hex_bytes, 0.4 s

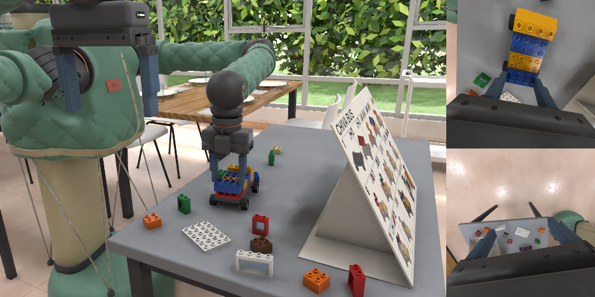R -148 89 449, 0 100 0, -95 0 33, 107. L 5 336 767, 0 100 0, 94 0 -33, 56. Base. Camera 1154, -1 32 95, 100 2 0

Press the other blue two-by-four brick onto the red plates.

80080080080080080006080781A835800800800965800800800
